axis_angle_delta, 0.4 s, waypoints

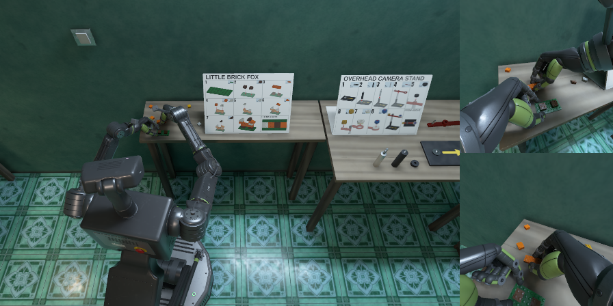R 615 113 797, -13 48 -87, 97 25 0, 3, tips 16 34 124, 16 59 125, 6 44 71, -10 40 63, -21 39 57. L 545 117 794, 10 -66 -75, -99 -15 0, 11, tips 16 -28 125, 15 -65 126, 7 -43 74, -10 -40 66, -21 -39 59. Base. Camera -354 -431 2108, 54 10 -84, 19 -98 0

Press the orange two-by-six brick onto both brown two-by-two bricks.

right position: -1.4 -6.5 2.8; rotation: 0.12 -0.36 -0.92 2.4; gripper: 0.0; thumb: 0.1 0.5 -0.1; index: 0.1 -0.7 -0.2; middle: 0.0 0.0 -0.5; ring: 0.0 0.0 -0.5; little: 0.0 0.1 -0.4
left position: 0.0 0.0 -0.3; rotation: 0.99 0.10 0.08 0.2; gripper: 1.1; thumb: -0.5 -0.1 -0.1; index: 0.0 -0.1 0.0; middle: 0.0 0.0 0.0; ring: 0.0 0.0 0.0; little: 0.0 0.0 0.0
base: 0.0 0.0 0.0
